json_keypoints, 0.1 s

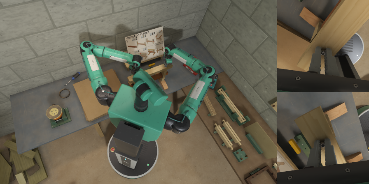R 665 -26 272, 0 0 -100, -85 -52 0, 9. L 447 179 273, 0 0 -100, -30 -95 0, 8. Base. Camera -337 -91 1527, 45 13 -88, 37 -93 5
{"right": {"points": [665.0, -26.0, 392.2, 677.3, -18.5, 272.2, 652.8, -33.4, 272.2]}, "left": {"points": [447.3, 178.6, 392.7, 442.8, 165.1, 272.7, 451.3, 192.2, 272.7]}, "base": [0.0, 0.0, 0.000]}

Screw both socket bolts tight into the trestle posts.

{"right": {"points": [664.6, -26.0, 392.2, 674.5, -25.7, 272.2, 654.5, -26.3, 272.2]}, "left": {"points": [447.6, 179.5, 392.7, 439.9, 172.2, 272.8, 454.5, 185.8, 272.7]}, "base": [0.1, -0.2, 0.000]}
